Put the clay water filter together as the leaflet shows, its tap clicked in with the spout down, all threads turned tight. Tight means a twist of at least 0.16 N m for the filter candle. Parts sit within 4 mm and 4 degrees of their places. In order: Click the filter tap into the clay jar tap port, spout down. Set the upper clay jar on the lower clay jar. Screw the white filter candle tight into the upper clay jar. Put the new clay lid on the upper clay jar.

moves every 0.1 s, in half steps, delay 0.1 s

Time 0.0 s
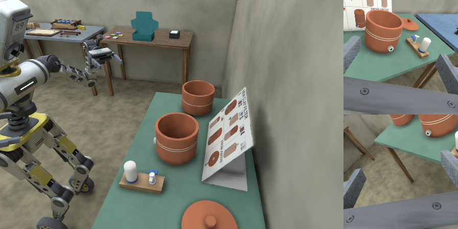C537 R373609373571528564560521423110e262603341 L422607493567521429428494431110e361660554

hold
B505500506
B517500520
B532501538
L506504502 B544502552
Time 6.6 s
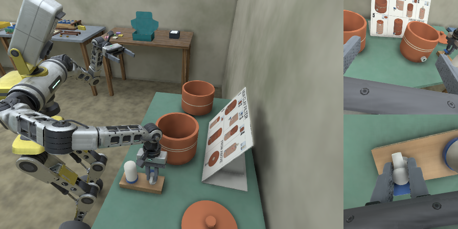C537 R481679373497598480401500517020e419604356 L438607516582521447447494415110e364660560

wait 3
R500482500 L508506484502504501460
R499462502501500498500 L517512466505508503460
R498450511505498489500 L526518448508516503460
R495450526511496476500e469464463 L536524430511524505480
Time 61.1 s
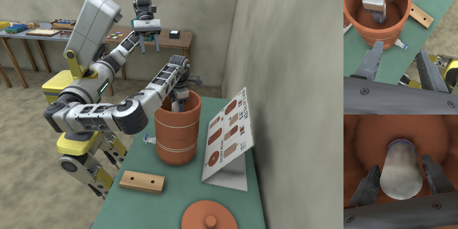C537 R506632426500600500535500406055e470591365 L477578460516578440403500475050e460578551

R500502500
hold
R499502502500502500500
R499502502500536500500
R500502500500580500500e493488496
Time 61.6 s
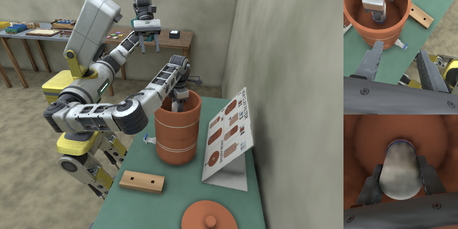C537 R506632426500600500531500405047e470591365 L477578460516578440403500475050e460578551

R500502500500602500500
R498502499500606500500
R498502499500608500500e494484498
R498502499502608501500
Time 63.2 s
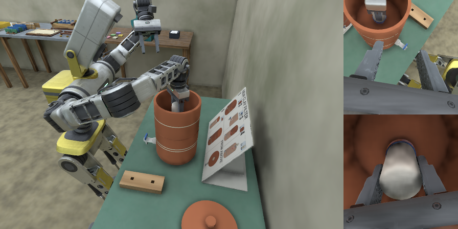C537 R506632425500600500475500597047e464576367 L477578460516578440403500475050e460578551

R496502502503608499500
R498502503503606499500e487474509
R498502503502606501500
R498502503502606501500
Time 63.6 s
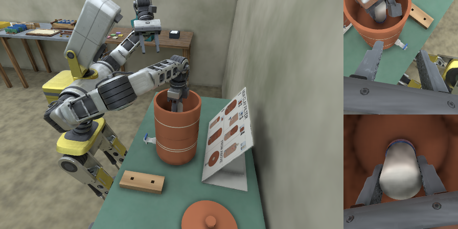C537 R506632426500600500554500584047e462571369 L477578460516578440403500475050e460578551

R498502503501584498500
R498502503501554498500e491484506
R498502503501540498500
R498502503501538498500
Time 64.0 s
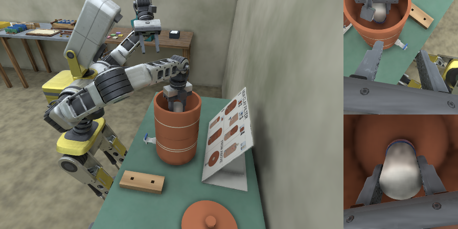C537 R506632426500600500590500543047e460567371 L477578460516578440403500475050e460578551

R498504503501536498500
R498504503501536498500
R498504503501538498500
R498504503501538498500e492488509
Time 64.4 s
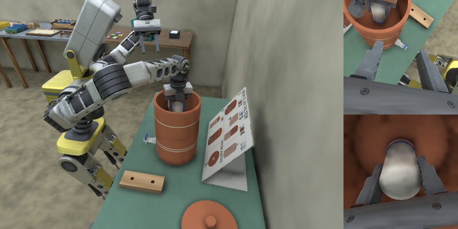C537 R506632426500600500599500517047e460566371 L477578460516578440403500475050e460578551

R498504503501538498500
R499504502503542499500
R499504502503532499500
hold
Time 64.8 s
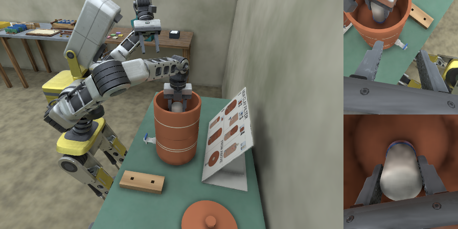C537 R506632426500600500600500495047e458565373 L477578460516578440403500475050e460578551

hold
R500500500500500500500
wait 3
R500500500500500500518
hold
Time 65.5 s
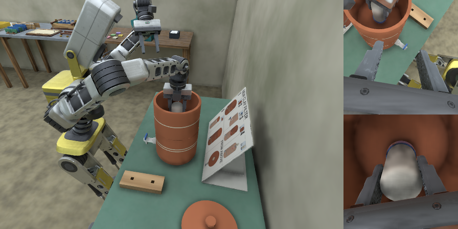C537 R506632426500600500599500490047e458565373 L477578460516578440403500475050e460578551

hold
hold
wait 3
R500490500500502500500
R499476502500504500500
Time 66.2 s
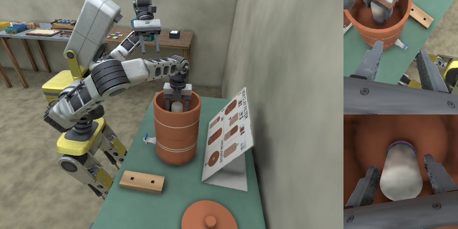C537 R506632426500600500599500489065e458564373 L477578460516578440403500475050e460578551

R499454502
R500432500
R500416496506500499500
R502410489513500499500e475480486
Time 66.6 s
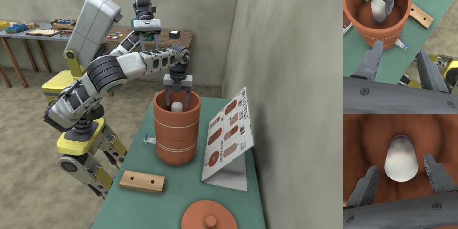C537 R506618426500600502599500488065e455561373 L477578460516578440403500475050e460578551

R512422467528502497500
R519446438547504494500
R525478414558508495500
R526502405559510497500
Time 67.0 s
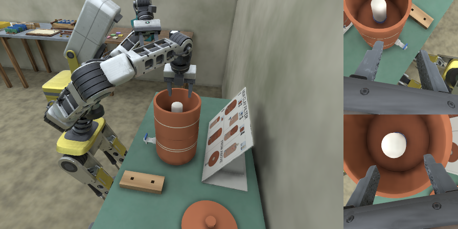C537 R509605416504596527599500486065e451562361 L477578460516578439403500475050e460578551

R526520405556512498500
R525532406552514500500
R520544406548516503500
R521552409543520504500e470596436
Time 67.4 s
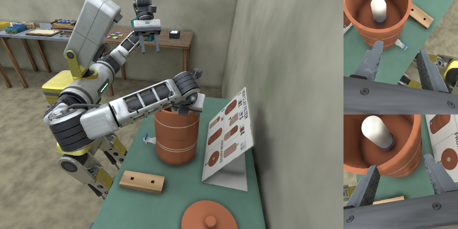C537 R514610395509577564597507477065e444579336 L477578460516578440403500475050e460578551

R520560410536522504500
R520566410530524505500e472576463
R518568414523526505500
R517574415516528505500
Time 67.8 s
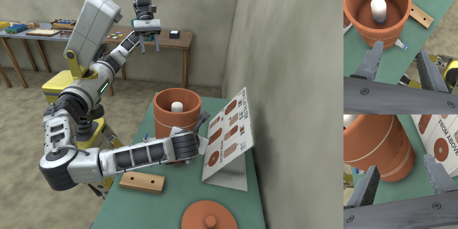C537 R518626373521557580590519462065e435601323 L477578460516578440403500475050e460578551

R517578415509530504500e476546482
R517582415502532504500
R515584414496534502500
R514586416490536501500
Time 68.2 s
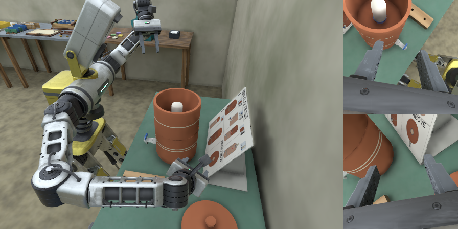C537 R522644354539555574578523442065e429610320 L477578460516578440403500475050e460578551

R513586418482538498500
R513582420470538495500
R512572427468536494500
R508564432476530494500
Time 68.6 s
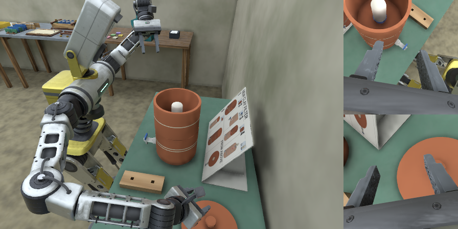C537 R525662336558565549559508420065e422613318 L477578460516578440403500475050e460578551

R505550444485522493500
R504536460494514494500
R502518478499508497500
hold
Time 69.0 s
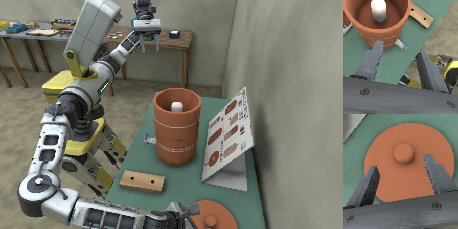C537 R525670327566565538549500413065e420614317 L477578460516578440403500475050e460578551

R500500500
hold
hold
R507508504
R516516508
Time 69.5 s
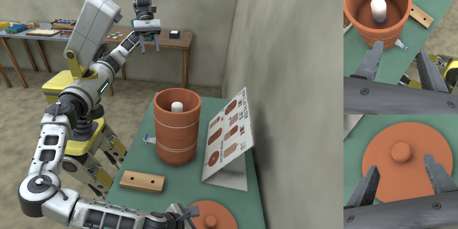C537 R526671327566565537549500413065e421615318 L477578460516578440403500475050e460578551

R526528515
R535536520e543510514
R536538521
R534532517498500499500
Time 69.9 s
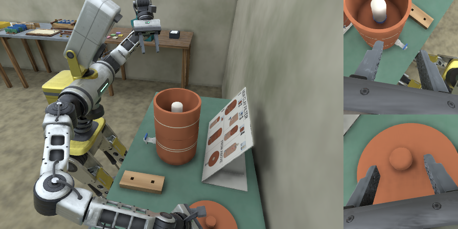C537 R533678331566565538549500413065e429617320 L477578460516578440403500475050e460578551

R525526514
R518518509
R510510507
hold
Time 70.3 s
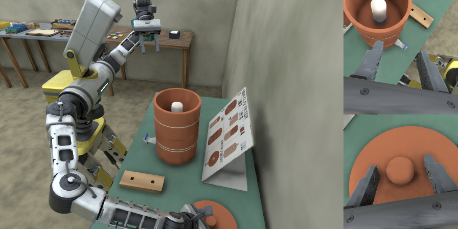C537 R537682333566565537549500413065e434620322 L477578460516578440403500475050e460578551

hold
R500500500500500500460
R500500500500500500460
R500500500500500500460
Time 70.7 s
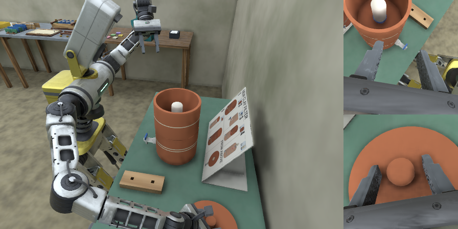C537 R537682333566565537549500413035e434620323 L477578460516578440403500475050e460578551

R500500500500500500465
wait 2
R500482500
R500462500
R502428504501498498500
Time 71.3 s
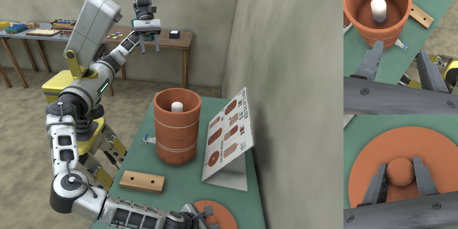C537 R537681333565566537549500413035e433619322 L478578460516578440403500475050e461578551

R499402509501494498500
R496388517501494498500
R494382527499494497500
R492378538499494497500
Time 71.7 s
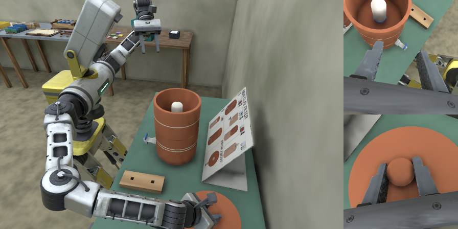C537 R537664335564566539552500415035e431612321 L477578460516578440403500475050e460578551

R491380544502492497500
R489384550502490497500
R486388555501490498500e498458503
R485388564501490498500
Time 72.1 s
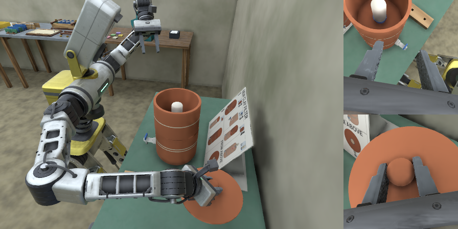C537 R534637346562566543558500418035e428602320 L477578460516578440403500475050e460578551

R480392571501490498500
R477400576501488498500
R477406580501488498500
R476412585501488498500
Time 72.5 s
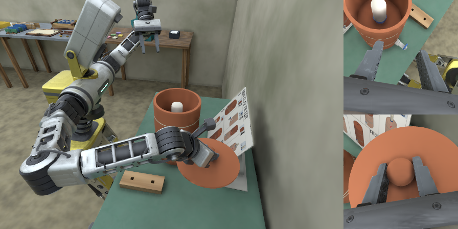C537 R530615361558566548564500423035e430595322 L477578460516578440403500475050e460578551

R472418591499486497500e514462516
R469426596499484497500e514460519
R466434600501482498500e517464521
R463446605503482499500e521468523
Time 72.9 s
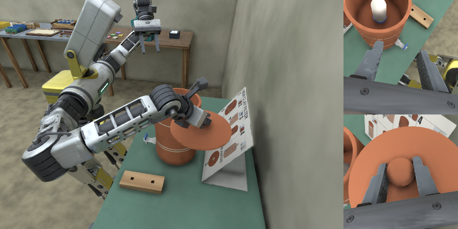C537 R524599382553565554572499431035e433586326 L477578460516578440403500475050e460578551

R461456608500482500500e521468526
R457468610500480500500e523472527
R456482612501476498500e525476528
R458500606501474498500e529484526
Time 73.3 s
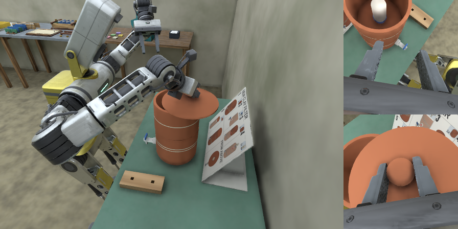C537 R517591403545566561580500440035e437581331 L477578460516578440403500475050e461578551

R459512597501474498500e530492524
R468526575500476500500e529504518
R477532550500478500500e524512511
R488530523503486499500e513514501
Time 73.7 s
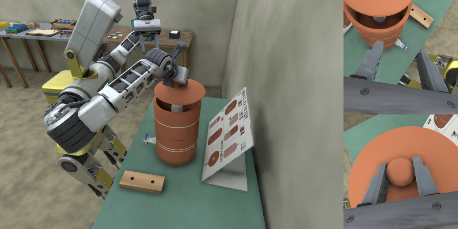C537 R508596426531566569591500459035e445580337 L477578460516578440403500474050e460578551

R495522504503494499500
R499510497500498500500
hold
hold
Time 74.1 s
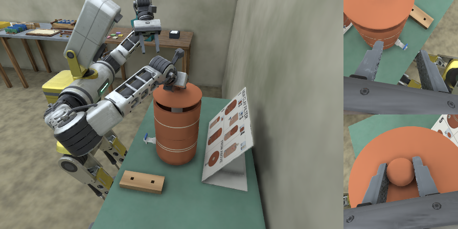C537 R507600428528565571593500464035e446582336 L477578460516578440403500475050e460578551

hold
R498496499
R498500499
R498504499
R498506499501502498500
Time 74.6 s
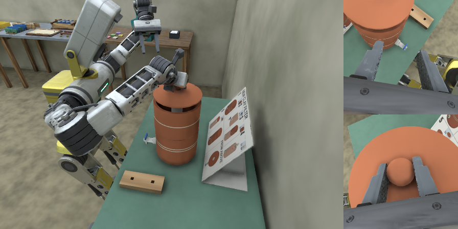C537 R507601428528565571593500464035e446582336 L477578460516578440403500475050e460578551

R498506499
R497504498
R497504498
R498506499
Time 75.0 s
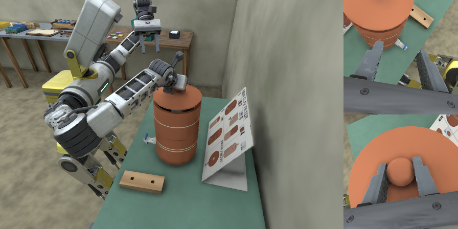C537 R507603428529565570593499463035e445583335 L477578460516578440403500475050e460578551

R500506500
R498504499
R498504499
R498506499
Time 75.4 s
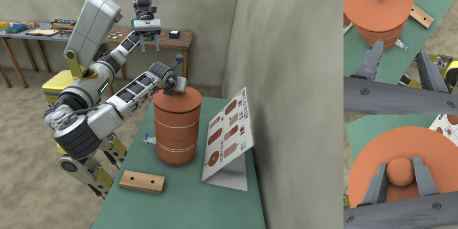C537 R507605428529565570593499463035e445584335 L477578460516578440403500475050e460578551

R498506499
R498506499
R498504499500500500500
hold
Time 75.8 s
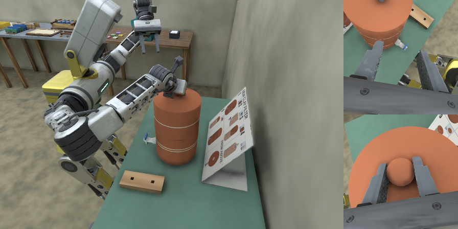C537 R507607428528565571593500463035e446585335 L477578460516578440403500475050e460578551

R500502500
hold
hold
R500496500500500500500
hold
hold
hold
R498496499
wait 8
R500500500500500500530
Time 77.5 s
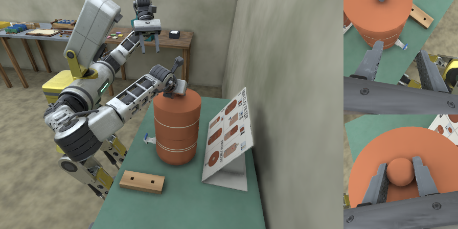C537 R507607428528565571593500463035e445585335 L477578460516578440403500475050e460578551

hold
hold
hold
hold
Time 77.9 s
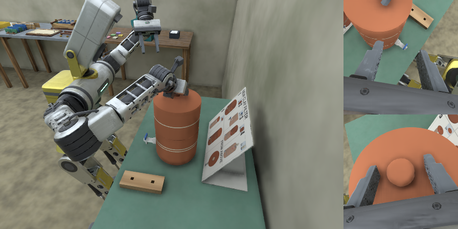C537 R507607428529565571593500463065e446585335 L477578460516578440403500475050e460578551

hold
R496498495
R493490486
R489478474
R484464459
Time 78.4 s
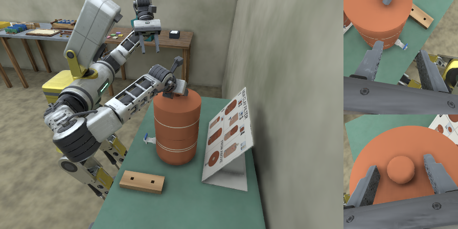C537 R506606426528565570593500463065e444585334 L477578460516578440403500475050e460578551

R483444456
R485420469
R490402486497502501500
R496396502e504450531
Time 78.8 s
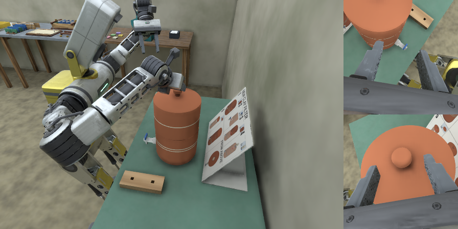C537 R502591418529565570593500462065e440581332 L477578460516578440403500475050e460578551

R503402509500500500500e509450537
R505416510e512458536
R506434509500498500500
R506454506
